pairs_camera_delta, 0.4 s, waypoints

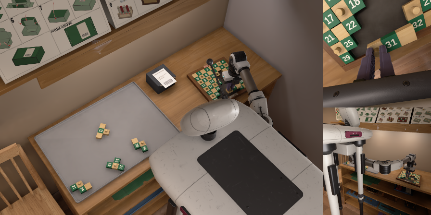R 360 -105 1942, -3 58 82, 96 -22 19, 10. Base. Camera 1593, 3 -57 -82

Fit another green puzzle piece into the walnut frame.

position x=+0 y=+5 z=+8 rotation rx=+0.1 ry=+0.1 rz=+0.0 grip=-10
